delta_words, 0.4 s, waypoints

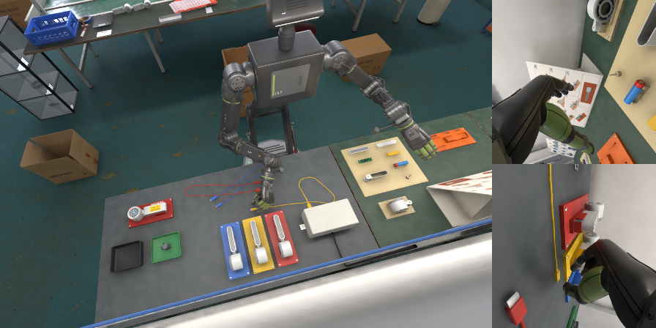R -26 1005 338, -68 64 -36, 46 -1 -89, 13, tips 15 27 124, 15 66 126, 6 44 74, -10 40 66, -21 39 60. L 696 879 549, 73 68 11, -14 -1 99, 96, tips 15 12 123, 21 -106 124, 4 -106 125, -13 -107 122, -28 -104 102. Base. Camera 1043, -6 87 49, 100 7 0

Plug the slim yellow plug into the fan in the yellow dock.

R left 1 down 27 away 1 ccw 1 open 1t500499500i500500500m499500500r500500500l500500500 L right 0
